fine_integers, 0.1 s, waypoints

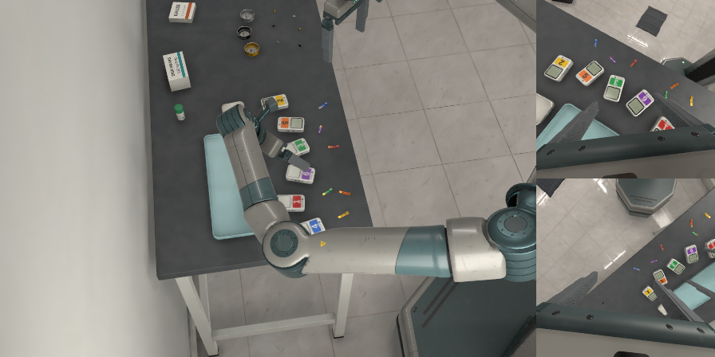R 717 -87 229, 0 0 -100, 0 100 0, 128. L 678 198 65, -16 -47 -87, -99 5 15, 128. Camera 39 890 1428, 39 -37 -84, -75 -66 -5
71668,-8725,22937,11,-31398,37,12800,67793,19847,6544,18665,-18915,3245,12800

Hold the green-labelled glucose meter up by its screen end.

71707,-8696,22913,5,-31412,21,12800,68610,18514,6842,17790,-20577,3033,12800
